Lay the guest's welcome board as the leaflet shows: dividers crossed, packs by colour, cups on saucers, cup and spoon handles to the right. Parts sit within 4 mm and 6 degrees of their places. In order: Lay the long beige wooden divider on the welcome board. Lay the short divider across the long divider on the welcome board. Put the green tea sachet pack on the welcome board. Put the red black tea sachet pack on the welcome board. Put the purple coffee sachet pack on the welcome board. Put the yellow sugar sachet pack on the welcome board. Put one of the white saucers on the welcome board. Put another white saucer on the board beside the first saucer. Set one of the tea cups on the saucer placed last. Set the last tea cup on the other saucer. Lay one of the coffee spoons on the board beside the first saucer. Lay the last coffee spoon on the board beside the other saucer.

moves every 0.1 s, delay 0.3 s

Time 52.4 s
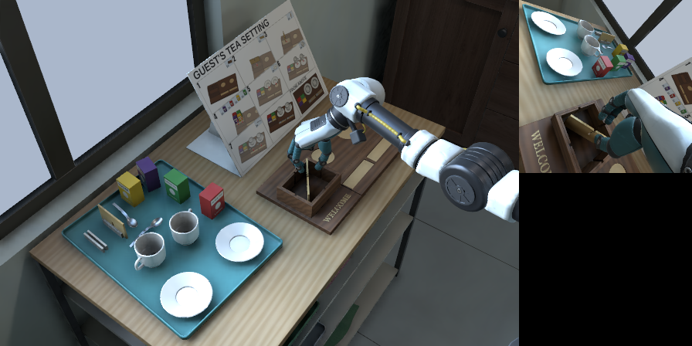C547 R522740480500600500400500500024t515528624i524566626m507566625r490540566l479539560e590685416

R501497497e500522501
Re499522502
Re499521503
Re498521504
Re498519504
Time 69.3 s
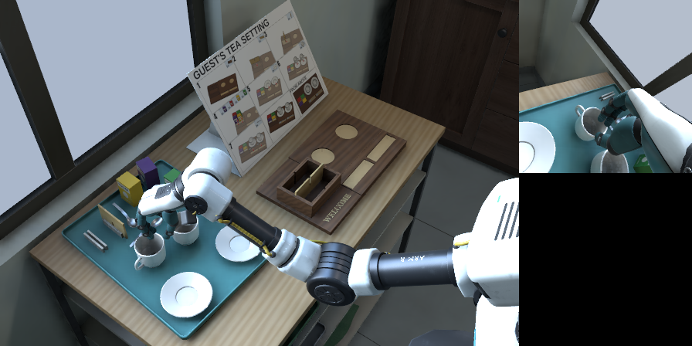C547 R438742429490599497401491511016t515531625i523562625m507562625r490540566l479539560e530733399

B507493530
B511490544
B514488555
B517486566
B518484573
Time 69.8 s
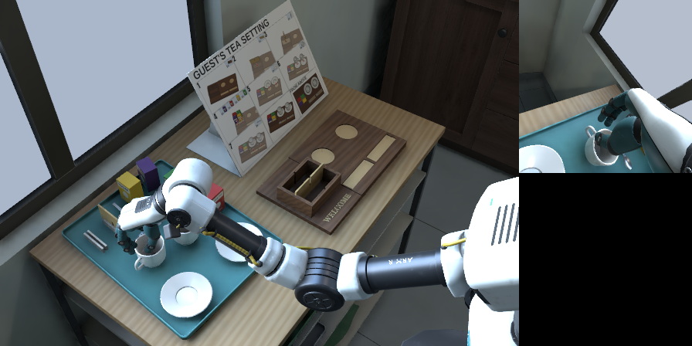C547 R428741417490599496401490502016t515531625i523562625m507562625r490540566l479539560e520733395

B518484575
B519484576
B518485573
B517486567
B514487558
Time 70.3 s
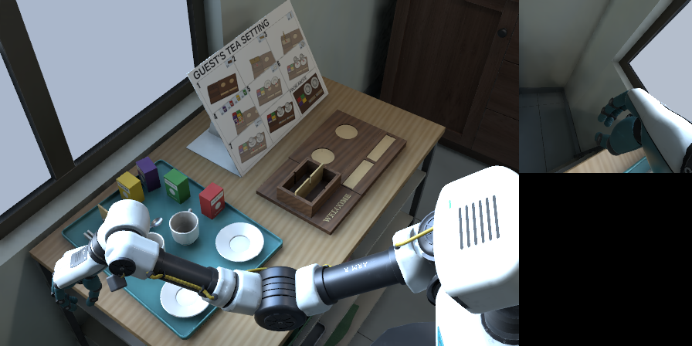C547 R404742381492599494403490477016t515531625i523562625m507562625r490540566l479539560e499733381

B512489547
B508493533
B504496518
hold
hold
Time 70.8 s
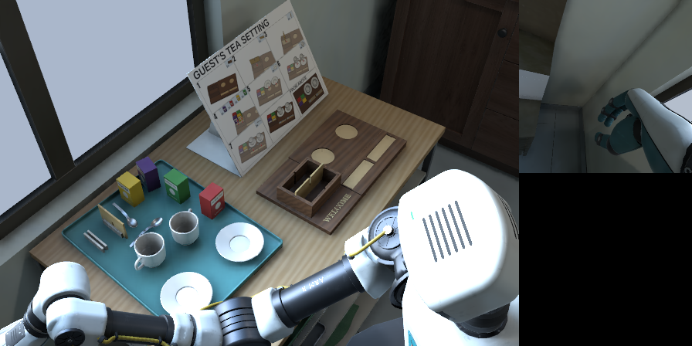C547 R391742345493599492410490457016t515531625i523562625m507562625r490540566l479539560e485733367

hold
hold
hold
hold
hold
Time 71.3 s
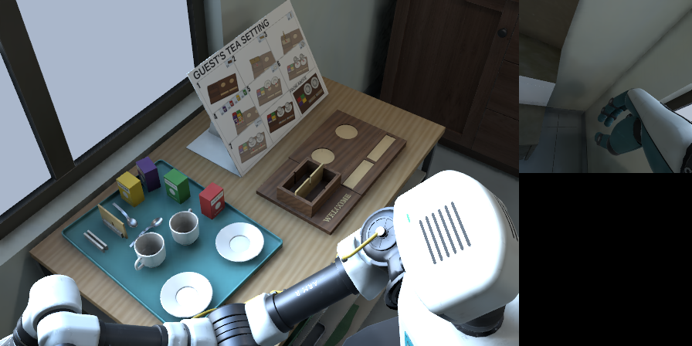C547 R391741342493599492411490456016t515531625i523562625m507562625r490540566l479539560e485733367

R504491513501495501500
R506486529502490501500
R509486550502485501500
R511493562503482501500
R513497569503480501500
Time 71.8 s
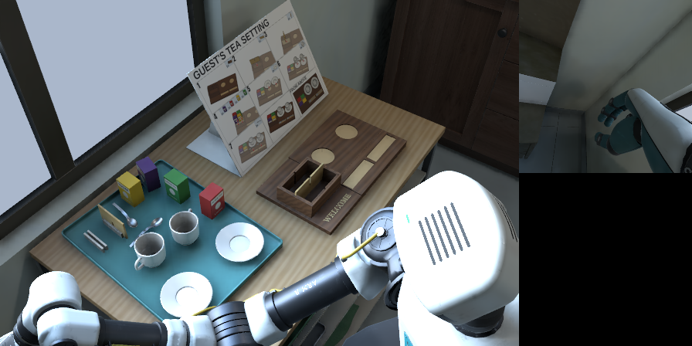C547 R391740345493599493413490452016t515531625i523562625m507562625r490540566l479539560e484733368

R513499569503480501500
R513498568503481501500
R513498569504482501500
R513498570504484501500
R512498569503486501500
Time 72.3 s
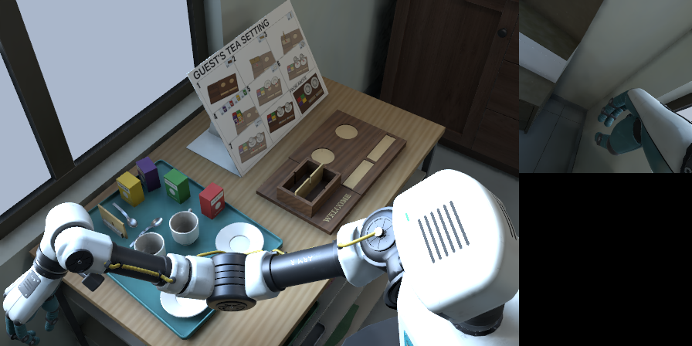C547 R395738375492600495431491428016t515531625i523562625m507562625r490540566l479539560e482732395

R513498569503488500500
R513498568503490500500
R513498568504492501500
R513498568504495501500
R513499568504499501500
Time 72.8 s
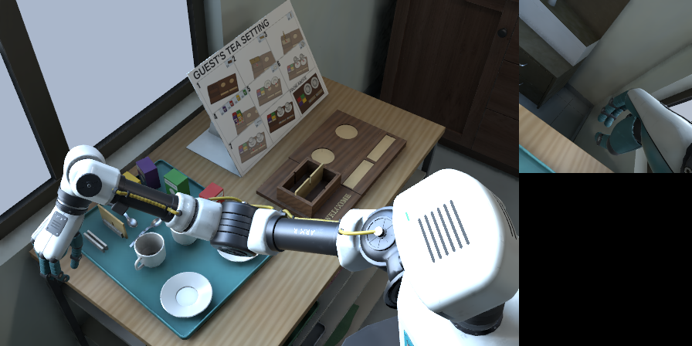C547 R399738409492600499451495413016t515531625i523562625m507562625r490540566l479539560e485723419

R513499567503504500500
R513500566503511501500
R513501561503516502500
R511506546503517502500
R507509529502514502500
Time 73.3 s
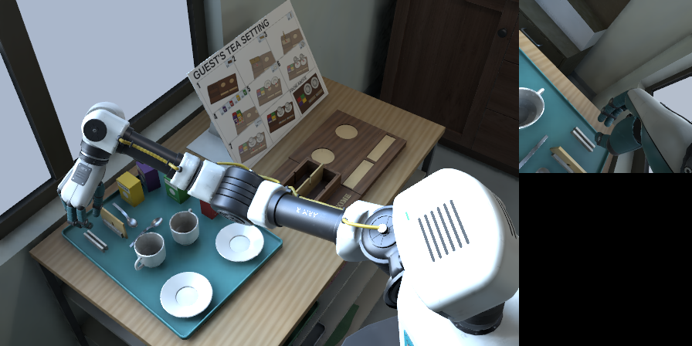C547 R403739446490599504451499413016t515531625i523562625m507562625r490540566l479539560e486708432

R504508513501509501500
hold
hold
hold
hold
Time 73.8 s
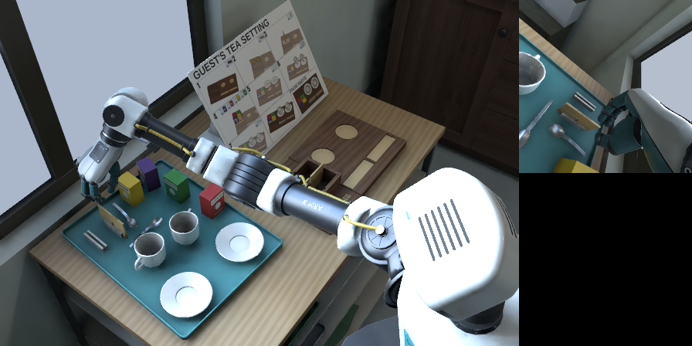C547 R405742460490599509435500424016t515531625i523562625m507562625r490540566l479539560e492709438

hold
hold
R503498498
hold
R503498498
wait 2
R499510492501499500500
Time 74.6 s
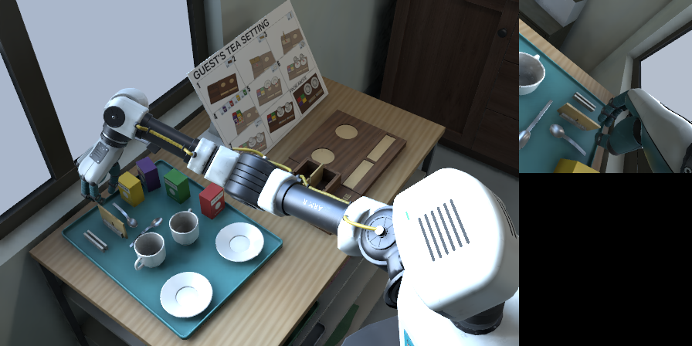C547 R405742460490599509435500424016t515531625i523562625m507562625r490540566l479539560e492709439

R495522486
R495531486500498500500
R499528493
R502518498
hold
hold
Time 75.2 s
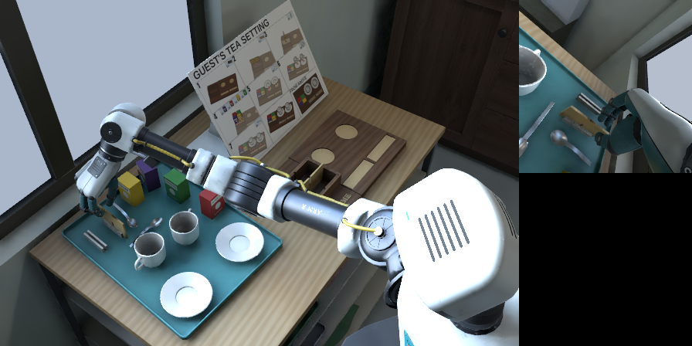C547 R403751456490599509436500423016t515531625i523562625m507562625r490540566l479539560e492713437

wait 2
Rt500506500i500496501m500495500
hold
R503498498t500506500i500495500m500494500
Rt500506499i500493499m500494499
Rt500506500i500493500m500494500
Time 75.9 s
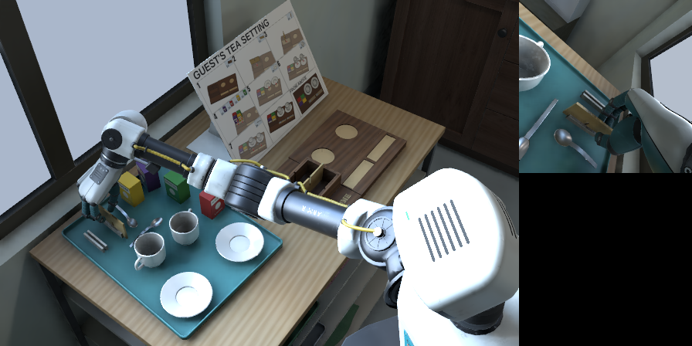C547 R403755456489599509436500423014t515532625i524562625m507561626r490540566l479539560e492714436

Rt500504500i500494500m500497500
Rt500503499i500499499m499499499
Rt501509496i499497497m499497497r500500499l500500499
Rt502514494i498496497m499494496r500500497l500500497
Ri498494498
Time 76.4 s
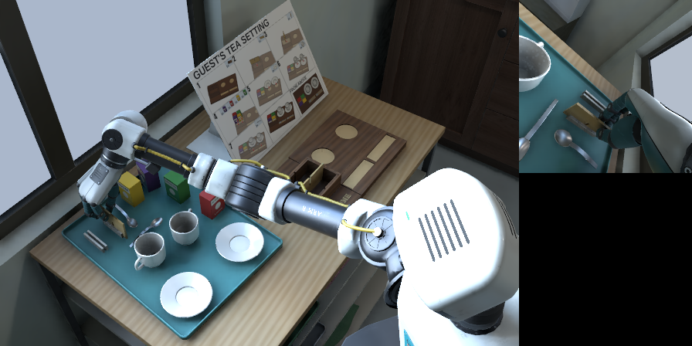C547 R403755456489599509436500423001t515538626i524554627m507554626r490540566l479539560e492714436

R502496499r500500497
R502487499r500500497l501501498
R503477498t501512496i499494497l501501498
R505467493500498501500r499500497l501501498
R508464486500496500500r499500497l500500498
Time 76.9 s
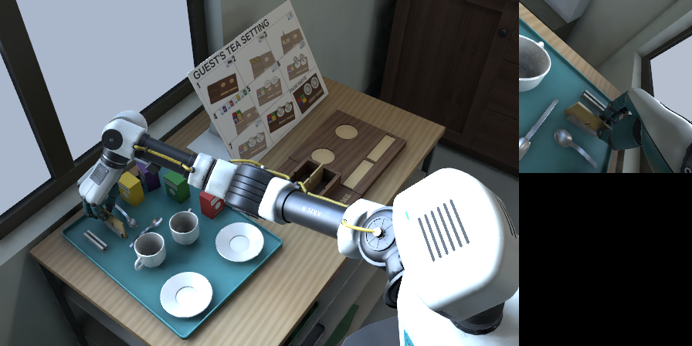C547 R403755456489599509436500423000t515540624i523555626m506554625r491540563l479539557e492714436

R513463472500490500500
R519464457500484499500r500501498l500500498
R524470444500478500500
R526477438499476500500
R527485436499475499500r500501499l500501498
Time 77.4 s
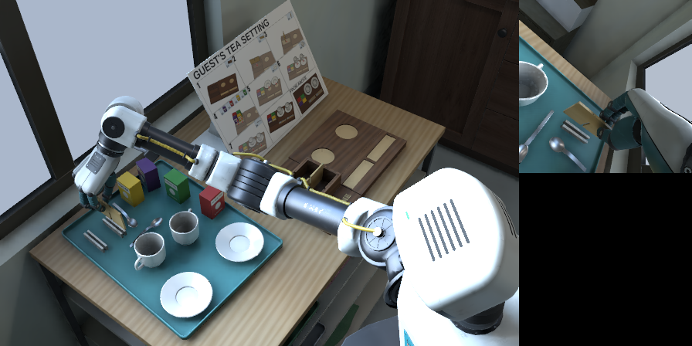C547 R406740449488599508443500418000t515540624i524554625m506554625r490540558l479540553e495713441

R527488436499475499500
R526491437499476500500
R525493441499477500500r500501499
R520500454499482500500
R513506469499488500500
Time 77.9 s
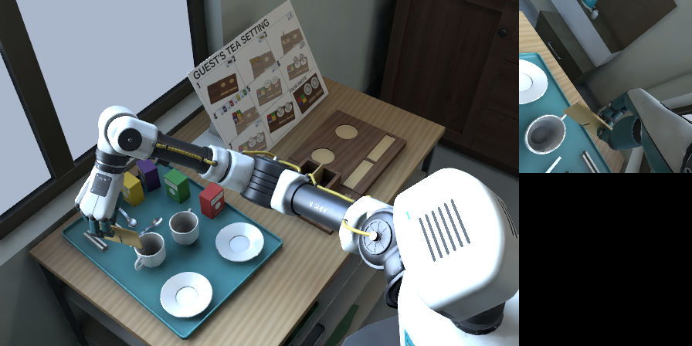C547 R419731421487599504479501402000t515540624i524554625m506554625r490542557l478541551e499716443

R507507484499494500500
hold
hold
hold
hold
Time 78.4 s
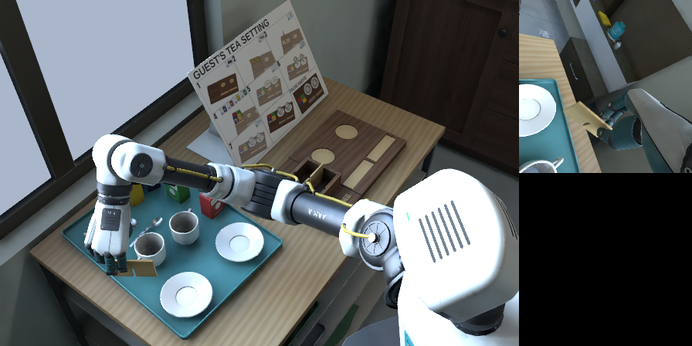C547 R426733405486599500501500400000t515540624i524554625m506554625r490542556l478542551e499721440

hold
R500498500
hold
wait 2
B500500499
B497501490
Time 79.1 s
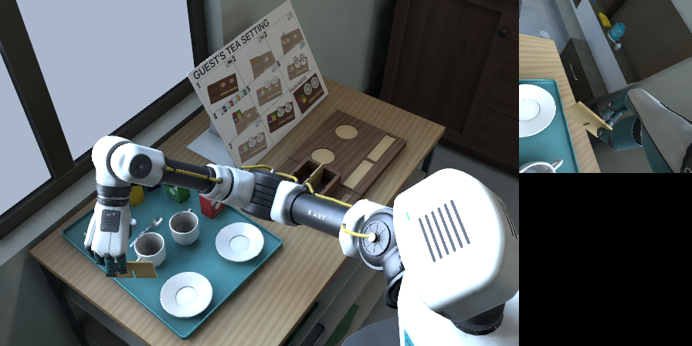C547 R426733405486599500501500400000t515540624i524554625m506554625r490542556l478542551e498721440

B493503475
B489506457
B485508443
B483509435
B483509434
B484508437
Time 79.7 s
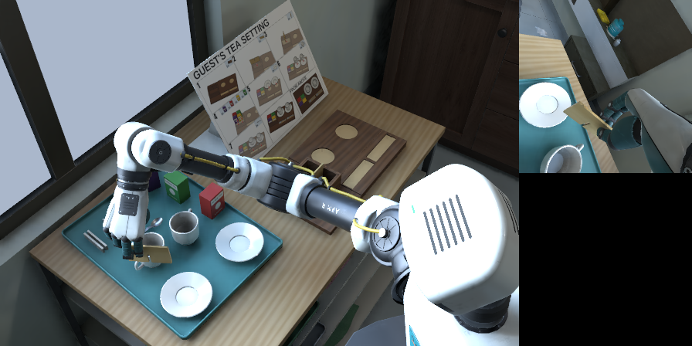C547 R435733418486599501492500400000t515540624i524554625m506554625r490542556l478542551e508720445

B487506448
B490504462
B495502481
B497501488
B494501479
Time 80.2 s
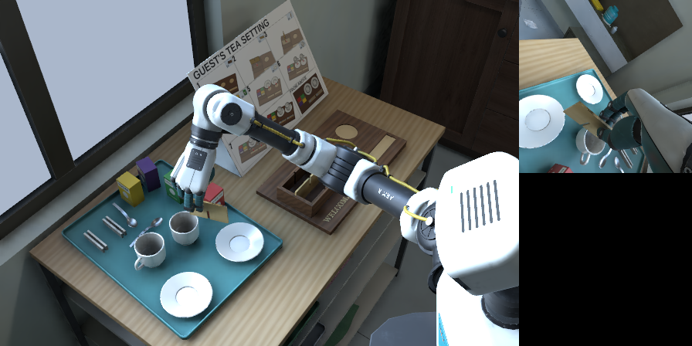C547 R464733447486599504470500405000t515540624i524554625m506554625r490542556l478542551e543721458

B489501462
B485502447
R505496500 B482502437
B481503433
B482503435
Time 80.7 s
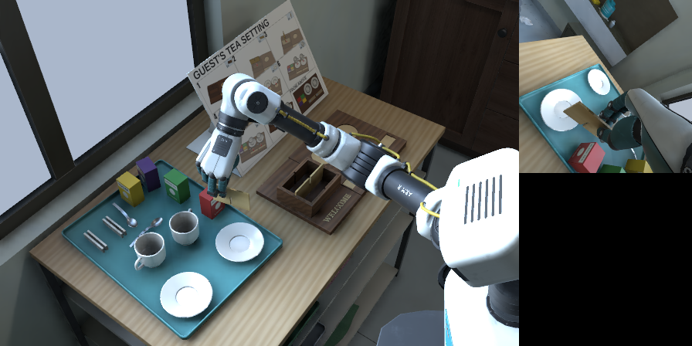C547 R476733458487599505462500407000t515540624i524554625m506554625r490542556l478542551e554721461

B485502444
B488501458
B493501475
hold
hold
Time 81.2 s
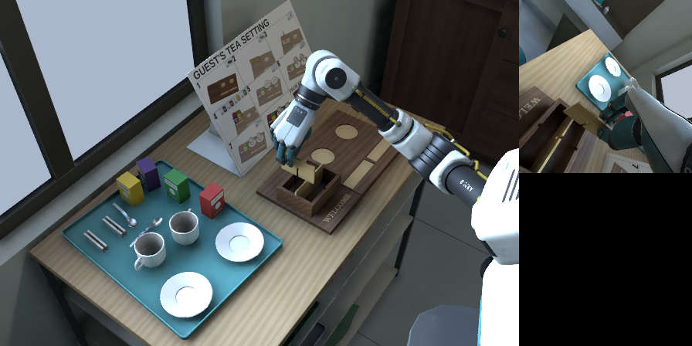C547 R513733480488599508443500418000t515540624i524554625m506554625r490542556l478542551e590721466

hold
hold
hold
hold
hold
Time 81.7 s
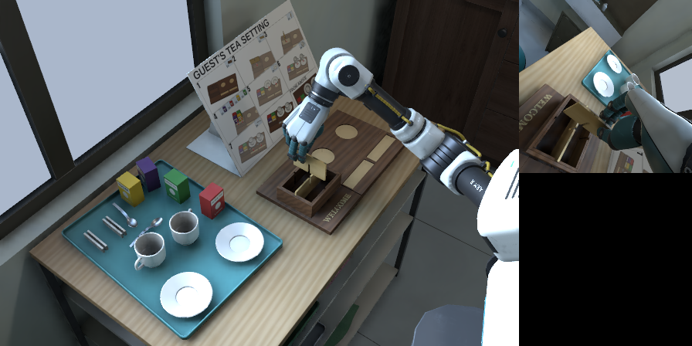C547 R518733482489599508440500420000t515540624i524554625m506554625r490542556l478542551e597721466

hold
R502501500501498504500
R504504501503497507500
R505508501503498507500
R503509500
R501507499
